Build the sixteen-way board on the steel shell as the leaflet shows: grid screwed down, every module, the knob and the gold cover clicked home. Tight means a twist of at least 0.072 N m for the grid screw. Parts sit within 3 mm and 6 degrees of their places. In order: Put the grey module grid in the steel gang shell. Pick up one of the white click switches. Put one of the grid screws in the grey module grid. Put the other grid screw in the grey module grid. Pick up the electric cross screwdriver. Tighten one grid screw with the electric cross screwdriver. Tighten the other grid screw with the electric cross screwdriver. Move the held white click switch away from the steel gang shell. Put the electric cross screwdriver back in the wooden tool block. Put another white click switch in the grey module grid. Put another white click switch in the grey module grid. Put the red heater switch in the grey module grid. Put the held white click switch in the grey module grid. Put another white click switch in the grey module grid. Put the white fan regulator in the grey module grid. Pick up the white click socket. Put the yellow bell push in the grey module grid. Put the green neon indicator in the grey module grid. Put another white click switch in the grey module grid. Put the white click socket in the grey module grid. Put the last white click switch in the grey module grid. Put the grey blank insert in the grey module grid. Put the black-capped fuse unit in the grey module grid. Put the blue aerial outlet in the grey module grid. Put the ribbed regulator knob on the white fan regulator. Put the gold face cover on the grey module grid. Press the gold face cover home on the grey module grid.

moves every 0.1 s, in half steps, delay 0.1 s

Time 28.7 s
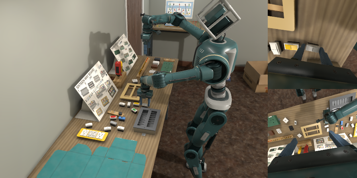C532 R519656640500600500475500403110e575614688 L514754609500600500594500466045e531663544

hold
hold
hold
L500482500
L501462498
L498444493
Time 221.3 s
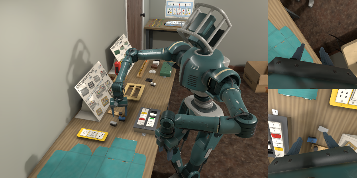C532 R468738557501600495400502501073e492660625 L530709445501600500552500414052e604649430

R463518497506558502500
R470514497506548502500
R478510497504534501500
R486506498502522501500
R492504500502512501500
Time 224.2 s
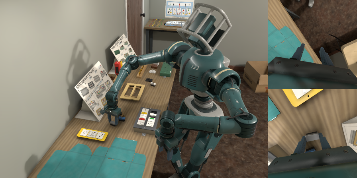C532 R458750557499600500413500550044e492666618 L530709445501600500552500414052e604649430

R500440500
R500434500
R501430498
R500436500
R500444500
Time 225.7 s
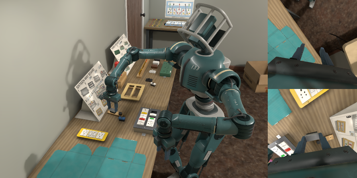C532 R460726561499600500416499554044e496655625 L525709445501600500547500411052e597649426

B501527447
B502531439
B502534434
B502535431
B502536429
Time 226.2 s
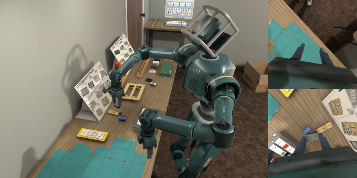C532 R467726577499600500431499572044e517655631 L504709449501600500525500403052e571649414

B502536428
B502535429
B502533434
B502530440
B502527446
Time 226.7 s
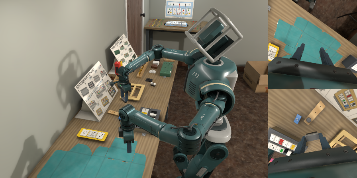C532 R479726592499600500449499586044e537655633 L485709459501600500502500400052e545649410

B501522455
B500517465
B500512476
B500506489
hold
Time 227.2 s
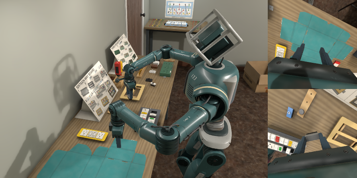C532 R487726599499600500461499592044e552655631 L475709466501600500489500401052e524649410

hold
hold
hold
R505500497500498500500
R526506489500484500500
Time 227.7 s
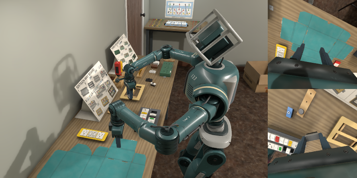C532 R487726599500600500461499592044e552655632 L475709466501600500489500401052e524649410

R551512478500470500500
R576518464500456500500
R590522458499446498500
R597524454499442498500
R599524455499442498500
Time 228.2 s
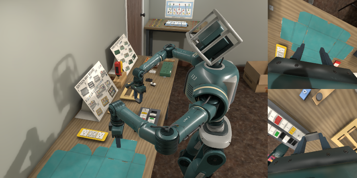C532 R507731589499600500427499568044e560657638 L475709466501600500489500401052e524649410

R596522458499444498500
R587520462501448498500e514500510
R571516467501458498500
R554512474501468498500
R536508484499478498500
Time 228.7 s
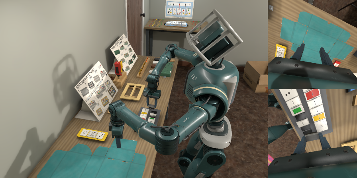C532 R526735580500600501406500534044e563657641 L475709466501600500489500401052e524649410

R519504491498488499500
R507502496
hold
R500500500
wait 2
R496506501502498501500
R493512502
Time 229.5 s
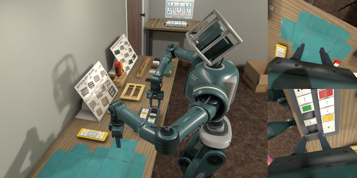C532 R530736578500600500404500526044e564658641 L475709466501600500489500401052e524649410

R495522503
R499528502
R502524501
R500514500
R500508500
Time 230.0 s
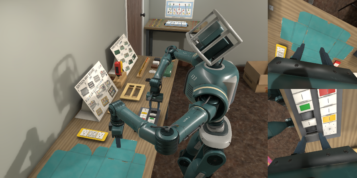C532 R529742579500600500403500526044e563661640 L475709466501600500489500401052e524649410

hold
hold
hold
R500512500
R502524501
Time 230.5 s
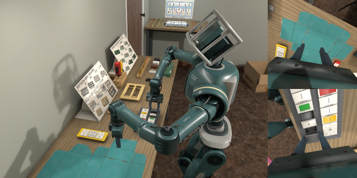C532 R529744579500600500403500526044e563662640 L475709466501600500489500401052e524649410

R502532501
R501532502
R501534502
R501532502
R501518502
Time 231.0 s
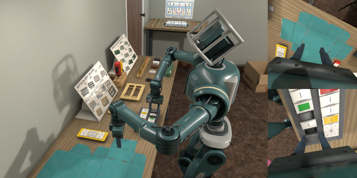C532 R529745579499600501403499526044e563663639 L475709466500600500489500401052e524649410

R502504501
R502500501
hold
hold
hold
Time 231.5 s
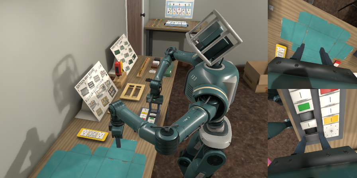C532 R529745579499600500403499526044e563663640 L475709466501600500489500401052e524649410

hold
R502498501
R502496501
hold
hold
hold
R500500500500500500500
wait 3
R500500500500500500510
R500500500500500500509
hold
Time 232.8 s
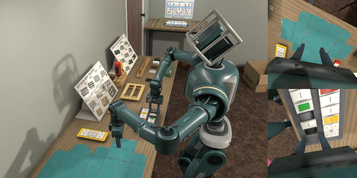C532 R529745579499600500403499526050e563663640 L475709466501600500489500401052e524649410

hold
R500494500
R502476501
R500460506
R500452515500502500500
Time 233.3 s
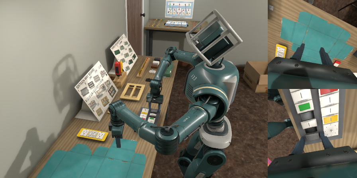C532 R530743579499600501403499526053e563662640 L475709466501600500489500401052e524649410

R502456534501504498520
R502468568498508499500
R503482599498512499500
R505492621500514500500
R504498631501514498500
